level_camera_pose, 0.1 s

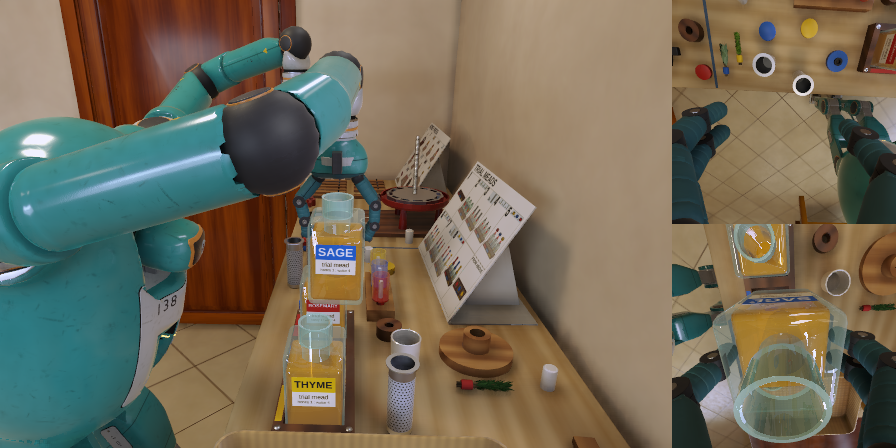R 4 265 715, 0 100 0, 100 0 -4, 81, tips 0 -51 145, 12 48 147, -12 47 147. L -90 212 1107, 0 100 0, -3 0 -100, 101, tips 0 60 146, 12 -58 147, -12 -58 147. Base. Camera 544, 0 34 94, 100 0 0
R501566429500600500600500496081t500500500i500500500m500500500 L477553527500600500497500400101t500500500i500500500m500500500 B500500500

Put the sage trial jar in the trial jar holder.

R500565428501600500600499496067t500535494i500470495m500471496 L476553526500600500497500400102t500501500i500499500m500499500 B478492502
